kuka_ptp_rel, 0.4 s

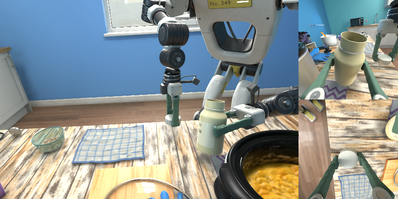R joints 116 -7 -109 58 -67 4 -168, 632 28 820, 7 7 -99, 57 81 10, 62. L joints 41 42 -39 103 3 -4 -157, 663 206 880, 83 -54 -13, -55 -79 -28, 83. Torso joints 422. Camera 1137 412 1234, -62 -64 -45, -69 72 -5

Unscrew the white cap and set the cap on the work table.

R: PTP_REL {A1 -3.83, A2 -3.26, A3 -2.09, A4 -8.80, A5 1.10, A6 2.32, A7 -4.49}
R: GRIP(90.3)
L: PTP_REL {A1 0.18, A2 -0.04, A3 0.00, A4 -0.01, A5 -0.12, A6 -0.13, A7 0.04}
L: GRIP(73.5)
